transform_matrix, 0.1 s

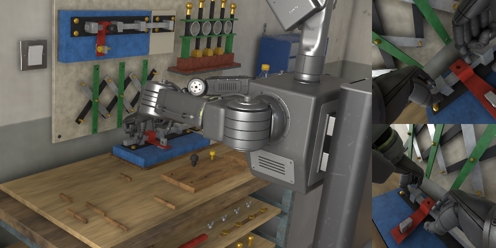R 653 -168 94, -12 36 -92, 95 31 0, 17, tips 12 19 105, 12 60 106, 6 36 62, -8 34 55, -18 33 50. L 675 -67 76, 2 1 -100, -100 -1 -2, 6, tips 14 -26 105, 14 -52 106, 5 -38 53, -9 -36 47, -18 -35 43. Base. Camera -435 1039 636, 60 -74 -30, -76 -65 9
right matrix: -0.287 0.950 -0.120 0.653 0.878 0.311 0.363 -0.168 0.382 -0.001 -0.924 0.094; gripper: 0.017; thumb: 0.012 0.019 0.105; index: 0.012 0.060 0.106; middle: 0.006 0.036 0.062; ring: -0.008 0.034 0.055; little: -0.018 0.033 0.050
left matrix: 0.011 -1.000 0.025 0.675 -1.000 -0.011 0.007 -0.067 -0.007 -0.025 -1.000 0.076; gripper: 0.006; thumb: 0.014 -0.026 0.105; index: 0.014 -0.052 0.106; middle: 0.005 -0.038 0.053; ring: -0.009 -0.036 0.047; little: -0.018 -0.035 0.043
base: 0.000 0.000 0.000

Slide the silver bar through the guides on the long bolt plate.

right gripper: 0.016; thumb: 0.013 0.018 0.105; little: -0.018 0.033 0.049
left matrix: 0.007 -1.000 0.020 0.675 -1.000 -0.007 0.007 -0.059 -0.007 -0.020 -1.000 0.077; gripper: 0.007; thumb: 0.015 -0.025 0.104; index: 0.015 -0.053 0.106; middle: 0.005 -0.037 0.053; little: -0.018 -0.034 0.043
